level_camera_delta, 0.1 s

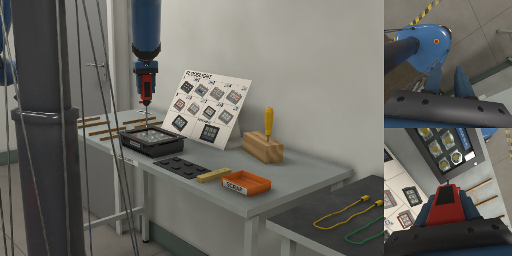R -189 344 1903, 0 100 -1, -94 0 -34, 46. L -513 442 1590, 0 100 0, 10 0 100, 28. Base. Camera 557, 0 26 97, 100 0 0

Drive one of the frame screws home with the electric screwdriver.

R500507499500500500490 L500500500 B500500500
